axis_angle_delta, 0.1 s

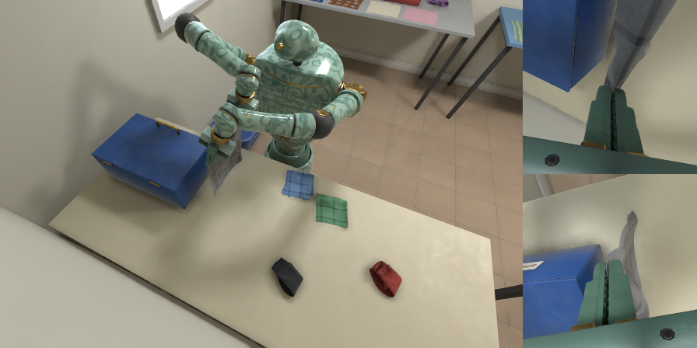R 367 -138 279, 1 -22 -98, 0 98 -22, 2. L 590 -140 270, 24 -34 -91, -1 94 -35, 2. Base. Camera 990 243 960, -51 -23 -83, -42 91 1

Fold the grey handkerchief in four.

right position: -0.1 1.5 -1.3; rotation: 0.99 0.12 0.00 1.6; gripper: 0.0
left position: 0.4 1.5 -1.6; rotation: -0.53 0.79 -0.32 0.1; gripper: 0.0
base: 0.0 0.0 0.0
